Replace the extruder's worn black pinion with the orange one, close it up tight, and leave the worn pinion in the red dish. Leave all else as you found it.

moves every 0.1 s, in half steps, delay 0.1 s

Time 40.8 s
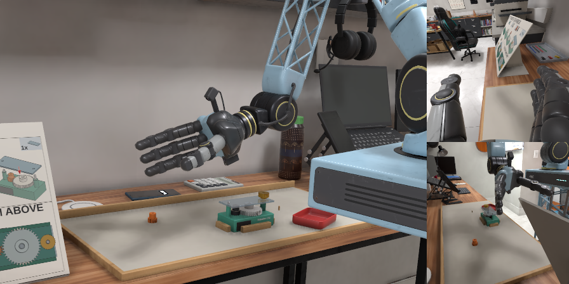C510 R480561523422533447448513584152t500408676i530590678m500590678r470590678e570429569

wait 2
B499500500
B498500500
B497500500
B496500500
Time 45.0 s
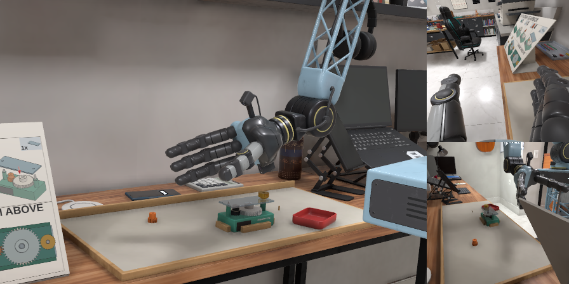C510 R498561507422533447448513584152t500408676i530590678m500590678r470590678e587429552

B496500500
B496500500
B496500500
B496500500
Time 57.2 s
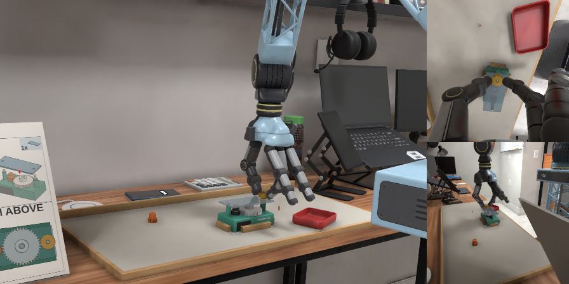C510 R534587576501600500571499430020t500476675i530612668m500520677r470613667e548425508

R502500500500400500500r500494504
R502500500500396500500
R502500502500394498500i500499501r500495503
R500500502500394498500i500496502
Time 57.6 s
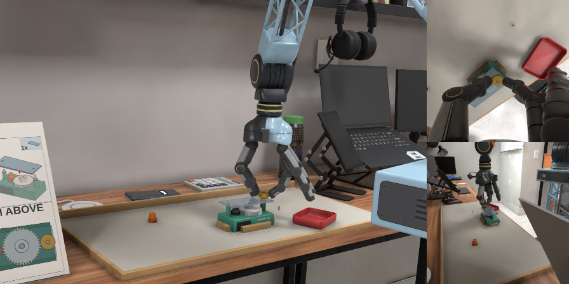C510 R534587576501600500600499503020t500476675i530609670m500520677r470606671e558422515

R500500502498394500500
R500500502498396500500i500498501r500498501
R500500502500396500500i500496502r500498501
R500500500500394500500e545494534
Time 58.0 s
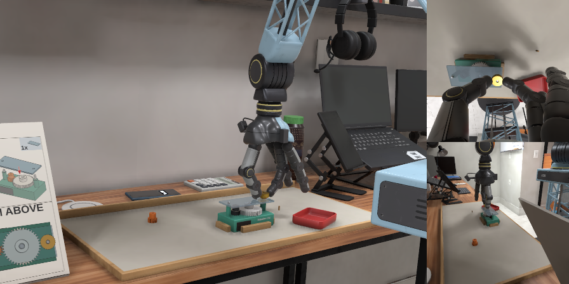C510 R534587576501600500575499566020t500476675i530605672m500520677r470603673e564421521

R500500500500394500500i500496502r500498501
R500500502500396500500i500496502r500498501
R500500500500396500500
R500500500498394500500i500497501r500498501
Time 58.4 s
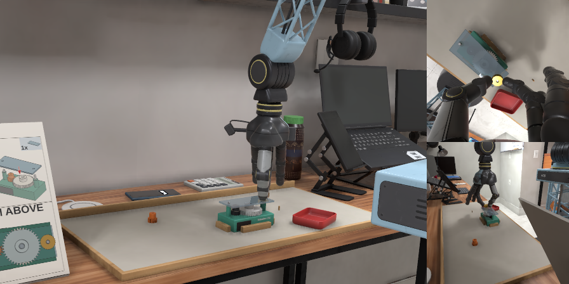C510 R533587576500600501507499600020t500476675i530600674m500520677r470601674e572420527

R500500500498394500500
R500502500500396500500i500497501r500498501
R500502500500396500500
R500500498500394500500
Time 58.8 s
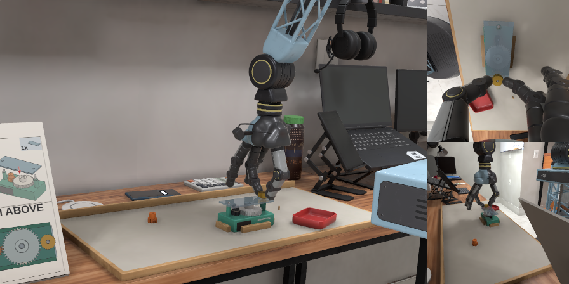C510 R533587576500600501435499576020t500477675i530597675m500520677r470599675e580420534

R500500498498394500500
R500502498498394500500e548512540
R500502498500398500500
R500500498500410500500
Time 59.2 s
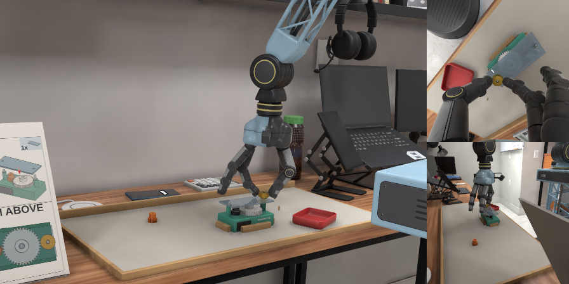C510 R533587576499600500400499499020t500477675i530595676m500520677r470599675e591423543

R500500498500428500500
R502502500498448500500
R502502498498466500500
R500502498500484500500
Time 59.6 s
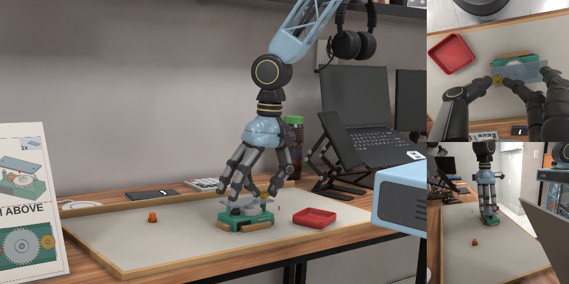C510 R533587576499600500411499455020t500477675i530595676m500520677r470599675e595424546

hold
hold
hold
R502500498500506500500t500505499m500493498
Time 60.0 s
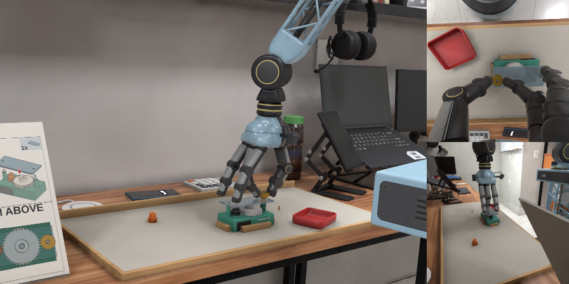C510 R533587576499600500415499448020t500477675i530595676m500520677r470599675e596424547

R500500498500514500500t500499500m500499500
R500500500500532500500m500501500
R500500500500552500500
R500498500500578500500t500499500m500501500
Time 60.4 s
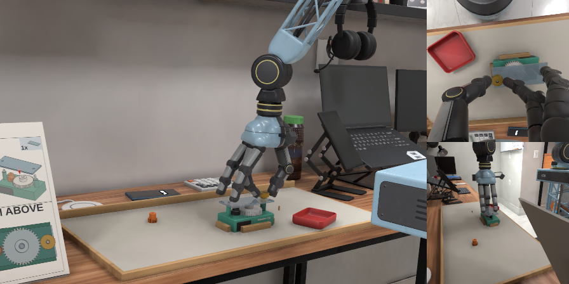C510 R533587576499600500409499458022t500475676i530595676m500521678r470599675e595424546

R500496500500598500500e468488472
R500496502500608500500t500497500m500503500
R500498502500610500500
R500500500500612500500t500498500i500504498r500503498
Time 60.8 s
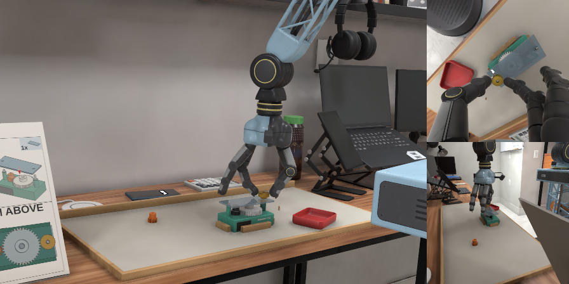C510 R533586576499600500403499522025t500474676i530595676m500523678r470599675e588421540

R500500500500610500500i500514492r500513492
R500498502502610500500i500519489m500501500r500516490
R500498502502610500500i500520488m500501500r500516489
R500498500500610500500t500499500i500515489m500501500r500514490
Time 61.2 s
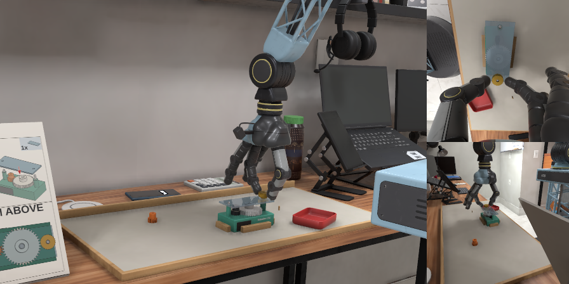C510 R533586576500600500450499587029t500472676i530607669m500525678r470609669e579420533

R502500500500610500500i500509492m500501500r500510492
R502500500500608500500i500506495r500506495
R500500498500608500500
R500500498502610500500
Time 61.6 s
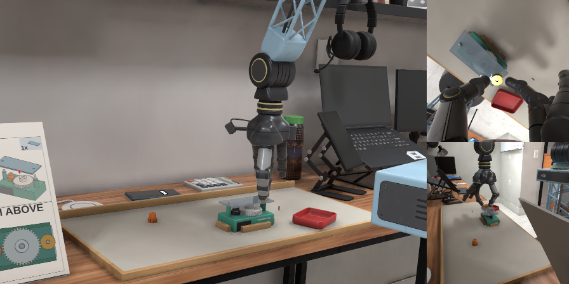C510 R534586576500600500528500596031t500471676i530623658m500526678r470623658e571420526

R500500500502610500500r500501499e462504469
R500500498500608500500
R502500500500608500500
R500500498500610500500
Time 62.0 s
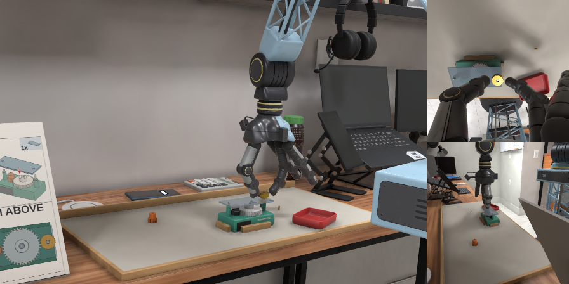C510 R534586576500600500589500545031t500471676i530625657m500526678r470624657e563420519

R498500498500610500500
R500500500500608500500
R500500498500608498500
R500500498500608498500
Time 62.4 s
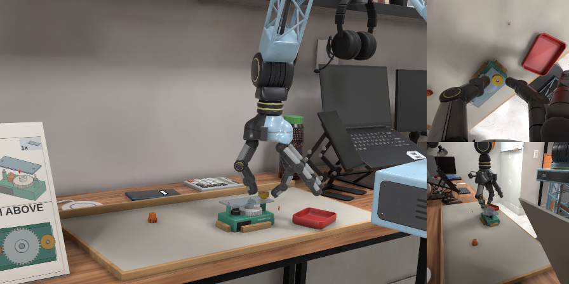C510 R534586576500600500590500457032t500471676i530625657m500526678r470624657e552424510

R498504498500604500500
R498504500500590500500
R500504500500572500500e457524467
R500500500500542500500
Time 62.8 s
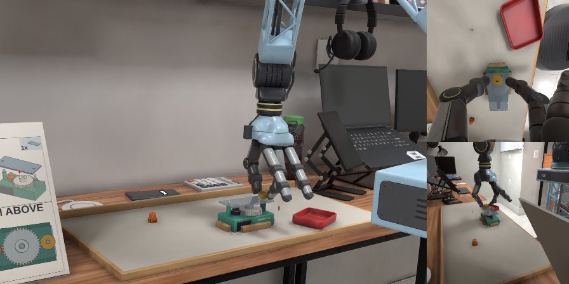C510 R534587575500600499546499411032t500471676i530625657m500526678r470624657e545427505

R500500498500516500500
hold
hold
R500500500500496500500t500502500m500499500
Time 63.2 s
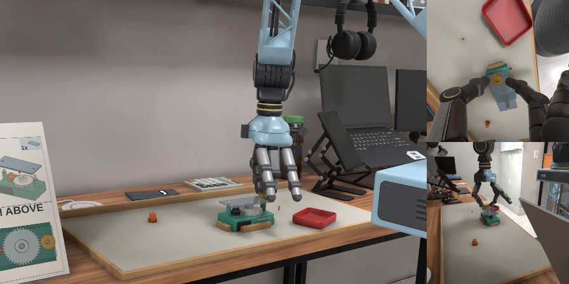C510 R534587575500600499527499404032t500471676i530625657m500526678r470624657e541429502

R502500502500494500500t500505500m500495500
R502500502500490500500t500505500
R500500500500484500500t500505500m500495500
R500500498500474500500t500501500m500499500
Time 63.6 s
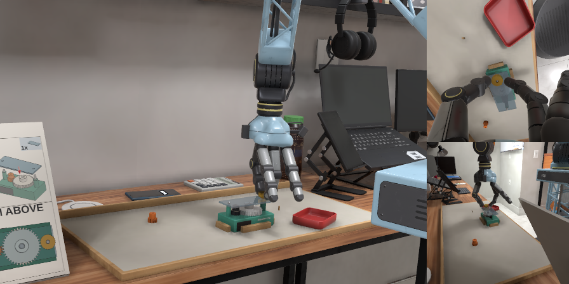C510 R534587576500600499531499405025t500474676i530625657m500523678r470624657e542429502

R500500500500462500500t500504498i500499501m500495498r500498502
R502500500500442500500t500507497i500495505m500490496r500493506
R502500500500426500500t500509497i500492507m500487495r500493506
R502500500500412500500i500492507r500492506
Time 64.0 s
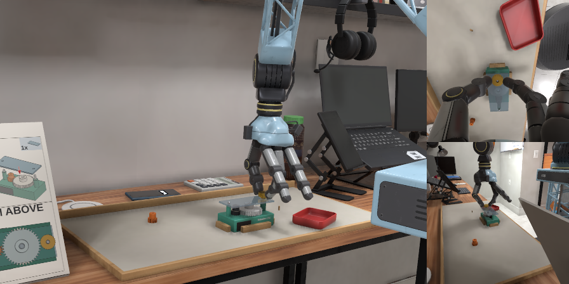C510 R534587576500600499557499418021t500476676i530623658m500520677r470622659e545427505

R502500500500400500500t500509497i500492506m500488496r500492506
R502500502500394500500i500492506r500492506
R500498502500392500500i500493505r500492505
R500500502500392500500i500493505r500492505
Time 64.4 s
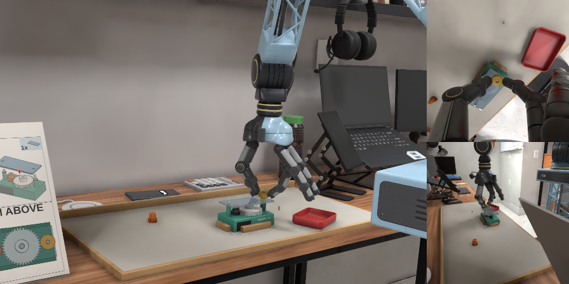C510 R534587576501600500597499475020t500476675i530613667m500519677r470612667e552424511

R500500502500392500500i500496502r500492505
R500500502500390500500t500509497r500492505
R500500502500390500500
R500500502500392500500
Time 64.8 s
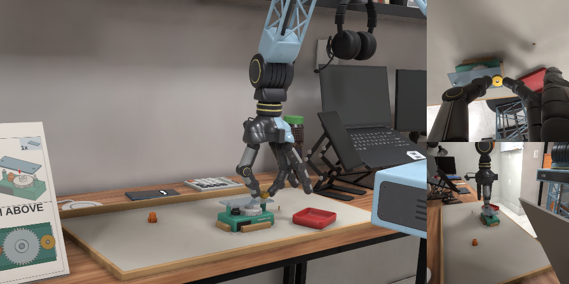C510 R534587576501600500585499552020t500476675i530604673m500520677r470603673e561421518

R500500502500392500500
R500500502500390500500
R500500500500390500500
R500500500498392500500
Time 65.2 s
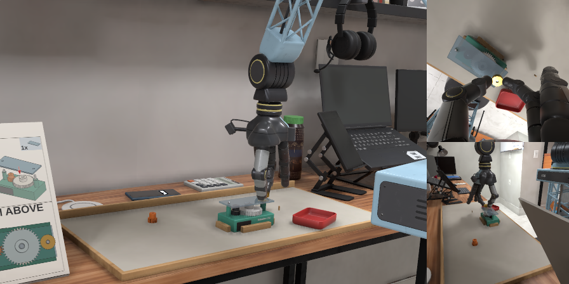C510 R533587576500600501521499598020t500476675i530601675m500519677r470599675e569420524

R500500500498392500500
R500500500500392500500
R500500500500390500500
R500500500500390500500
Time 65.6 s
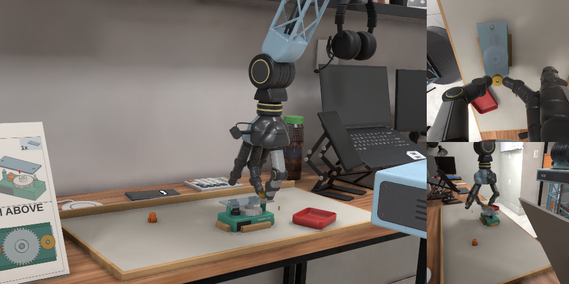C510 R533587576500600501444499583020t500476675i530601675m500520677r470599675e577420531

R500500500498392500500e548508542
R500500500498392500500
R500502500500390500500
R500502498500390500500
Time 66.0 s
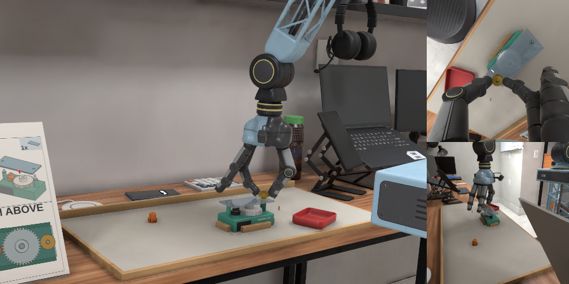C510 R533587576499600500401499517020t500476675i530601675m500520677r470599675e586421539

R500500498500392500500
R502500500498394500500
R502502498498394500500
R502502500500396500500
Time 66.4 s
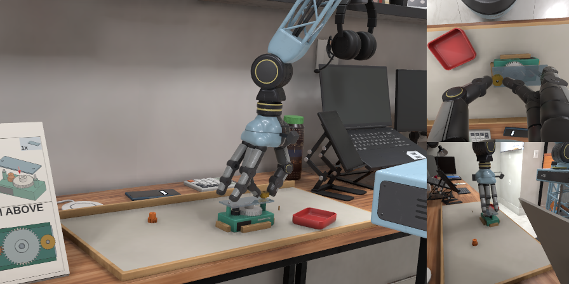C510 R533586576499600500419499441020t500476675i530601675m500520677r470599675e595424546

R502500500500396500500
R502502498500398500500e545526538
R502502500500400500500
R502502500500408500500
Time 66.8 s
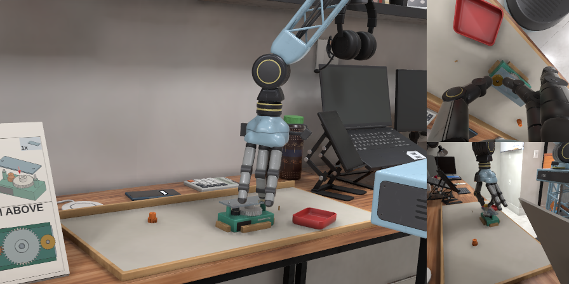C510 R533586576500600499483499401020t500477675i530601675m500520677r470599675e604428554

R502502500500420500500
R502502500498438500500
R502502500498458500500
R502502500500476500500
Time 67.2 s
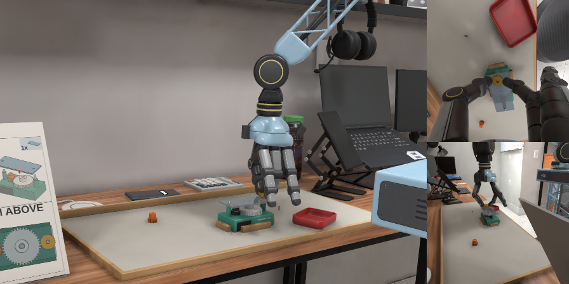C510 R533586576500600499541499409020t500477675i530601675m500520677r470599675e611433560

hold
hold
R502502500500506498500t500506498i500506497m500490497
R502500498500516498500t500502499i500502499m500497499
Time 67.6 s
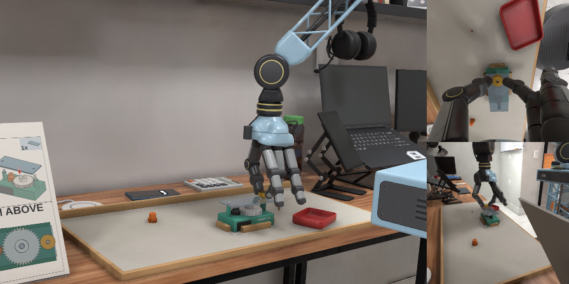C510 R533586576500600500551500414020t500477675i530601675m500520677r470599675e612434561

R502500498500532500500t500499500i500499500m500501500
R502500500500550500500
R500498500500574500500i500498501m500501500
R498496500500592500500t500499500m500501500
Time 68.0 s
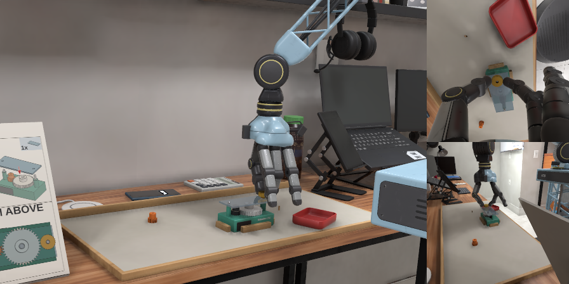C510 R534586576500600499532499405023t500475675i530601674m500521677r470599675e610432559

R498496498500600500500t500497500i500506497m500504500r500506497e466476468
R498498500500602500500
R498500500500604500500i500505497r500506497
R498498500500604500500i500511492r500510493
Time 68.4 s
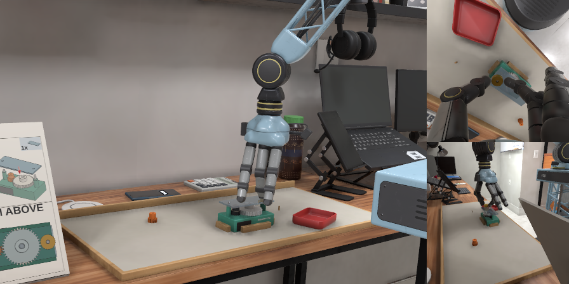C510 R533586576500600499463499407028t500473676i530605672m500524677r470604673e602427552

R500498500500604500500i500513490m500501500r500513490
R500500502502604500500i500513490r500511491
R500500500500606500500i500510492r500510493
R500500500500608500500i500506495
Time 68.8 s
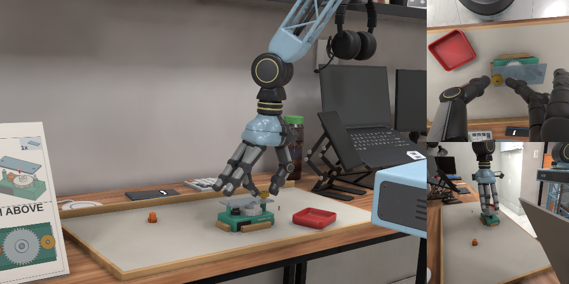C510 R533586576499600500409499460030t500472676i530618663m500526678r470612667e593423544

R502498502500608500500i500503497
R500498500500608500500r500507494
R500500500500608498500i500502498
R500500502500610498500i500504496
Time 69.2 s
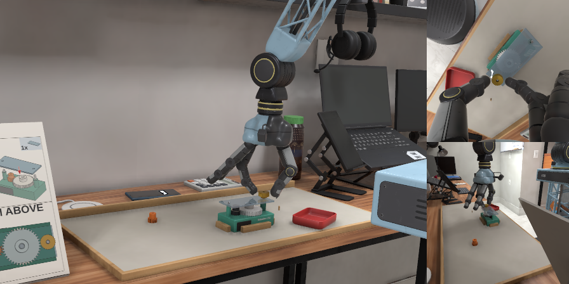C510 R533586576499600500407499538031t500472676i530622659m500526678r470620661e585420537

R500500500500610500500r500502498
R500498500502608500500e464496470
R502500500502608500500
R500500500500608500500
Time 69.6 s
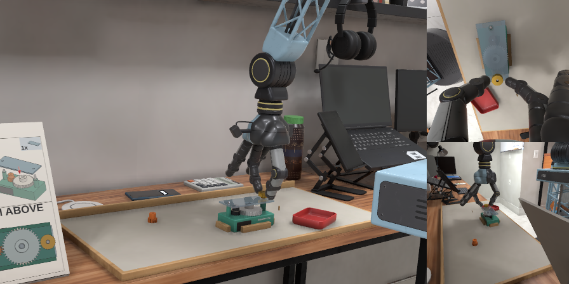C510 R533586576500600500463499593031t500472676i530622659m500526678r470624657e576419530

R502500498500608500500i500503497
R502500500500608500500
R500500500500610500500i500504496
R500500500500610500500
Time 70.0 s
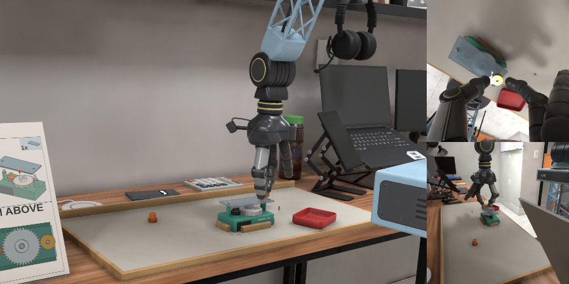C510 R534586576500600500542500591031t500472676i530622660m500526678r470625657e568420523

R500500498502608500500
R502500498502608498500
R500500498500608498500
R500500498500608500500
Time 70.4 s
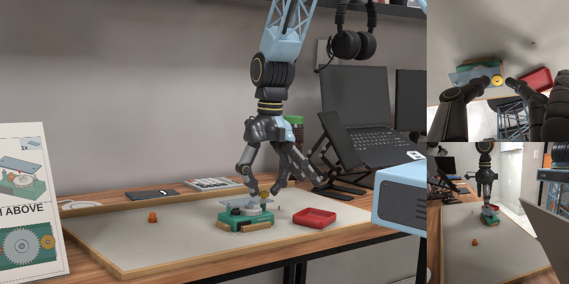C510 R534586576501600500597499522031t500472676i530622660m500526678r470625657e557422514

R500500498500608500500
R500500498500606500500
R498502500500604500500
R500502500500604500500
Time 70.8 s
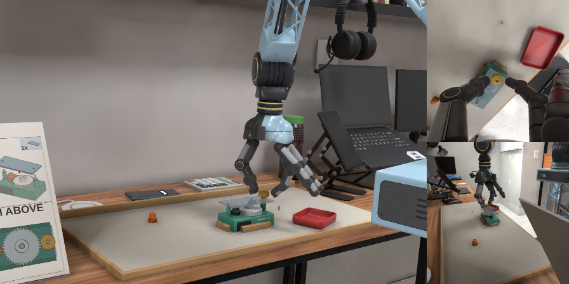C510 R534586576500600499589499455031t500472676i530622660m500526678r470625657e550424509

R500502500500598500500
R500504500500584500500
R498504500500562500500
R500502500500530500500
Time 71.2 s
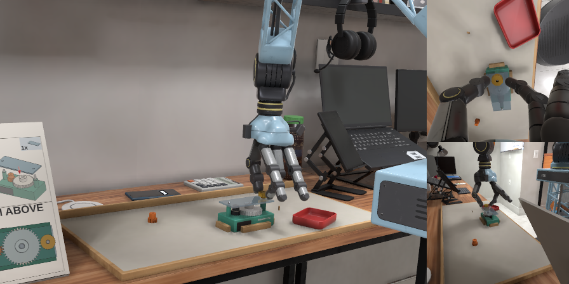C510 R534587576500600499538499407031t500472676i530622660m500526678r470625657e542429502

R500500500500508500500e489508489
Re493504493
hold
Rt500502500i500503497m500498500
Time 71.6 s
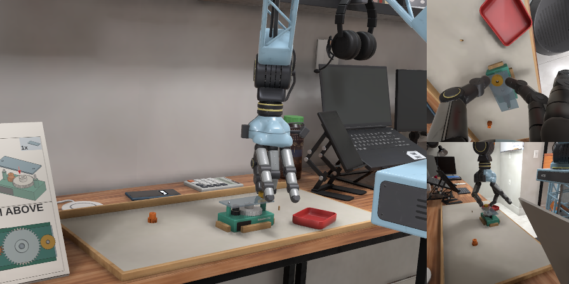C510 R534587576500600499524499403031t500472676i530622660m500526678r470625657e539431500

R502500500500496498500t500504500m500496500
R500500498500492498500t500504500
R500500500500488500500t500504500m500496500
R500500500500482500500t500499500m500496500
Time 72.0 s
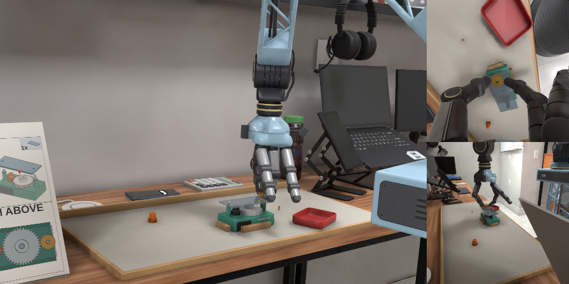C510 R534587575501600499528499404025t500474676i530621661m500522678r470625657e539430500

R500500500500472500500t500502499i500503497m500498499r500498501
R500500500500456500500t500506498i500500499m500493497r500494505
R502498500500438500500t500510497i500496503m500489496r500493506
R502498500500422500500i500494505r500492506
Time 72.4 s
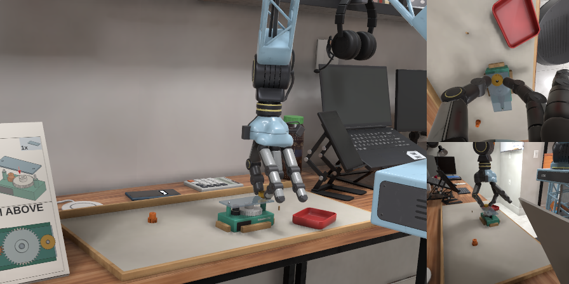C510 R534587576501600499552499414021t500475675i530618663m500520677r470621660e543428503

R502498500500408500500t500509497i500495504m500488496r500492506
R502498502500398500500i500496502r500492506
R502498502500394500500i500497502r500492505
R500500502500392500500i500497502r500492505
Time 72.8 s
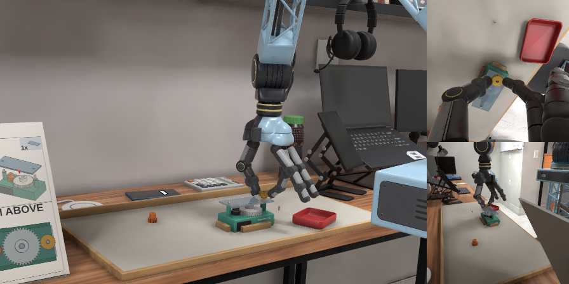C510 R534587576501600500591499458020t500476675i530611669m500519677r470613666e549425508

R500498502500390500500i500494504r500492505
R500498502500390500500i500496503r500492505
R500498502500392500500i500498501r500492504
R500500502500392500500r500493503
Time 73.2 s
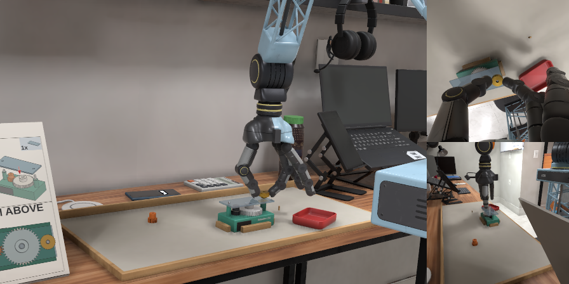C510 R534587576501600501593499537020t500476675i530606672m500520677r470603672e557422515

R500500500498390500500
R498498500498390500500i500498501r500497502e550492540
R498498500500392500500
R500500500500392500500
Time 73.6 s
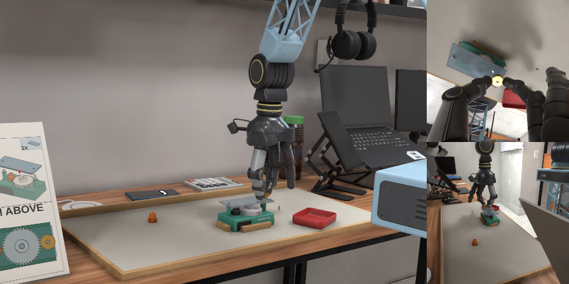C510 R534587576500600501528499596020t500476675i530604672m500520677r470596676e568420524

R500500500498392500500i500497501
R498500500498390500500
R498500498498390500500i500497501
R498500498498392500500i500496502
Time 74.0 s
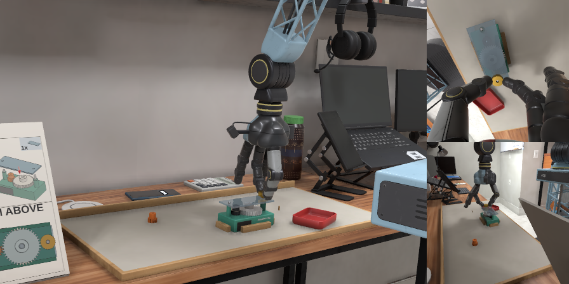C510 R533587576500600501459499591020t500476675i530601674m500520677r470595677e575420529

R500500498498392500500i500495502
R500500498500390500500
R500500498500390500500
R500500498498392500500
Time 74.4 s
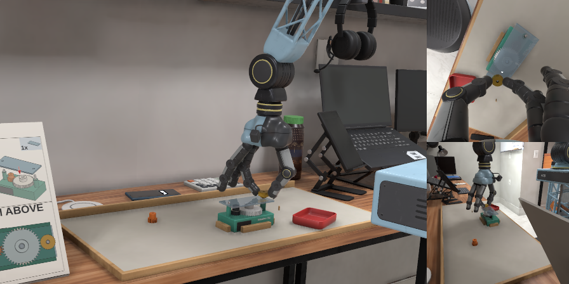C510 R533587576499600500406499533020t500476675i530596676m500520677r470595677e583421536

R500500498498392500500
R500500498500392500500
R500500498500394500500e547516538
R502500498500396500500
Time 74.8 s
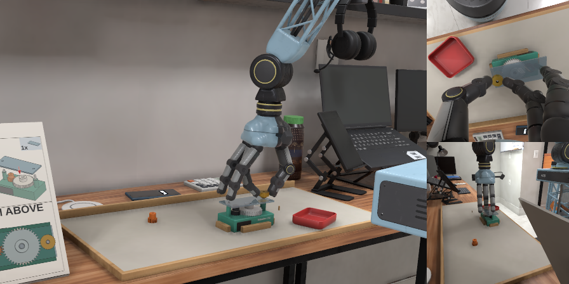C510 R533586576499600500410499455020t500476675i530595676m500520677r470595677e592423544

R502500500498396500500
R502500498498396500500
R502502500500396500500
R502500500500398500500
